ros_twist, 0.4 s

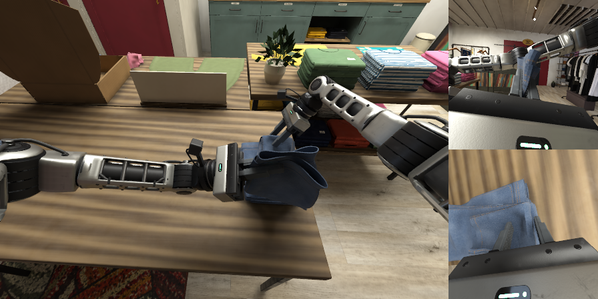R 573 -178 884, -10 50 -86, 99 -5 -14, 44. L 326 -99 1063, -10 -91 40, -99 5 -14, 6. Base. Head 0 49. Camera 118 0 1342, 66 0 -75, 0 -100 0

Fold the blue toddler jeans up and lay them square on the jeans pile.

right_twist: {linear: {x: 0.002, y: -0.013, z: 0.036}, angular: {x: 0.00, y: -0.02, z: 0.00}}
right_gripper: {position: 0.044}
left_twist: {linear: {x: 0.000, y: 0.000, z: 0.000}, angular: {x: 0.00, y: 0.00, z: 0.00}}
left_gripper: {position: 0.005}
cmd_vel: {linear: {x: 0.000, y: 0.000}, angular: {z: 0.000}}
head: {pan: 0.00, tilt: 0.00}
